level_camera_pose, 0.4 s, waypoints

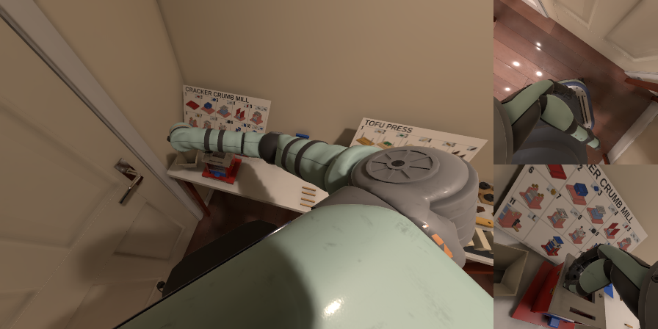R -166 569 442, -1 100 -1, 49 1 87, 18, tips 13 24 104, 18 54 105, 3 55 105. L -259 945 -20, 34 51 79, 25 -86 44, 81, tips 13 10 103, 18 -89 104, 3 -90 105. Base. Head -29 57. Camera 1562, 0 84 54, 100 0 0
R459642361499600499549501587018t500500500i500500500m500500500 L435736245534551579525414544081t500500500i500500500m500500500 B500500500 E500500

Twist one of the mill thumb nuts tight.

R459642360499600500538501593024t500496500i500503500m500504500 B500500501
